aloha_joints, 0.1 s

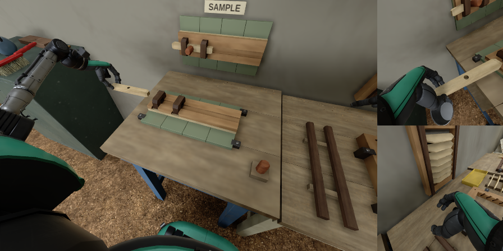R joints 34 30 -9 101 5 -80 88, 639 -338 142, 58 27 -77, 42 -91 0, 48, tips 15 15 125, 24 78 125, 6 78 125, -10 40 66, -21 39 59. L joints 42 63 -14 55 85 -69 -24, 535 578 79, -1 -24 -97, -100 0 1, 20, tips 15 -30 124, 24 -65 125, 6 -65 125, -10 -42 56, -22 -42 51. Torso joints 259. Base. Head 22 44. Camera 122 31 467, 59 27 -77, 37 -93 -4
[0.736, 1.104, -0.244, 0.964, 1.492, -1.198, -0.420, 0.21, 0.015, -0.030, 0.124, 0.024, -0.065, 0.125, 0.006, -0.065, 0.125, -0.010, -0.042, 0.056, -0.022, -0.042, 0.051, 0.601, 0.517, -0.155, 1.763, 0.092, -1.392, 1.534, 0.50, 0.015, 0.015, 0.125, 0.024, 0.078, 0.125, 0.006, 0.078, 0.125, -0.010, 0.040, 0.066, -0.021, 0.039, 0.059, 0.259, 0.000, 0.000, 0.000, 0.379, 0.770]

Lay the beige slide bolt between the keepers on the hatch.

[0.701, 1.100, -0.237, 0.974, 1.498, -1.175, -0.421, 0.06, 0.018, -0.058, 0.113, 0.022, -0.050, 0.120, 0.005, -0.050, 0.119, -0.011, -0.042, 0.056, -0.022, -0.042, 0.051, 0.600, 0.517, -0.154, 1.764, 0.092, -1.392, 1.535, 0.51, 0.015, 0.015, 0.125, 0.024, 0.079, 0.125, 0.006, 0.079, 0.125, -0.010, 0.040, 0.065, -0.021, 0.039, 0.059, 0.259, 0.000, 0.000, 0.000, 0.378, 0.770]
